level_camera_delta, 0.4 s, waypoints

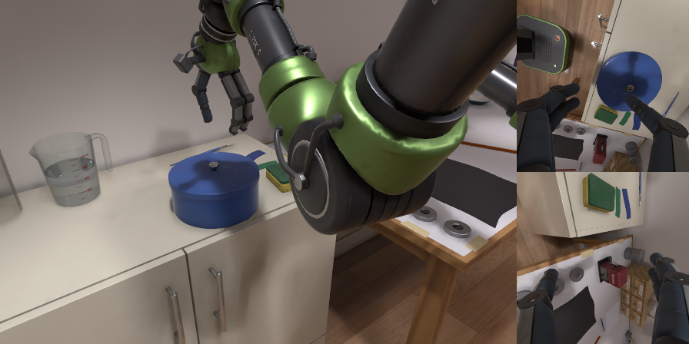R 246 306 764, -40 71 58, -41 -70 59, 126, tips 0 -75 146, 12 74 147, -12 74 147. L -69 221 624, 3 100 0, -73 2 69, 66, tips 0 42 146, 12 -41 146, -12 -41 147. Camera 456, -1 47 88, 100 2 0

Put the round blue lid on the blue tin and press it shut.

done
